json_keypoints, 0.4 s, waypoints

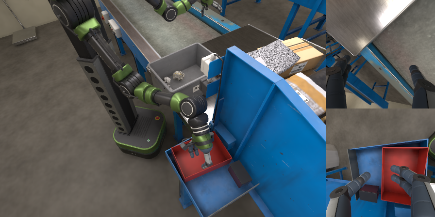R 665 -527 176, 1 -25 -97, -70 69 -19, 45, tips 0 -31 146, 12 30 147, -12 30 147. L 532 686 179, 33 34 -88, -94 6 -33, 126, tips 0 75 145, 12 -74 147, -12 -74 147. Camera 677 -814 888, -26 55 -79, 95 30 -10
{"right": {"points": [663.5, -497.4, 292.4, 687.2, -549.7, 182.2, 642.2, -504.8, 170.2], "thumb": [0.0, -31.5, 145.5], "index": [11.5, 30.4, 147.0], "middle": [-11.5, 30.4, 146.6]}, "left": {"points": [491.7, 644.6, 284.4, 463.0, 690.4, 154.7, 600.5, 681.2, 203.4], "thumb": [0.0, 75.2, 145.4], "index": [11.5, -74.1, 146.5], "middle": [-11.5, -74.1, 146.5]}}

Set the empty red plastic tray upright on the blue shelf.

{"right": {"points": [636.0, -505.1, 314.4, 661.1, -559.7, 204.5, 611.2, -510.0, 191.8], "thumb": [0.0, -35.1, 145.5], "index": [11.5, 33.6, 147.0], "middle": [-11.5, 33.6, 146.6]}, "left": {"points": [491.5, 644.4, 284.5, 462.9, 690.3, 154.8, 600.3, 681.1, 203.7]}}
